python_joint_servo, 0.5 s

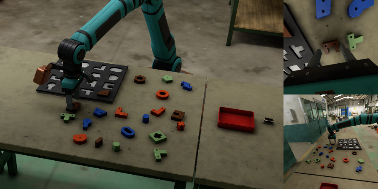R joints 27 24 79 0 77 74, 799 -379 34, 0 0 -100, 98 -19 0, 64. Camera 2238 -70 1040, -84 -2 -55, -7 100 6
arm.servo_j([0.474, 0.419, 1.383, 0.000, 1.338, 1.287])
arm.gripper.move(0.064)

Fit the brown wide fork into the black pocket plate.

arm.servo_j([0.474, 0.422, 1.404, 0.000, 1.315, 1.287])
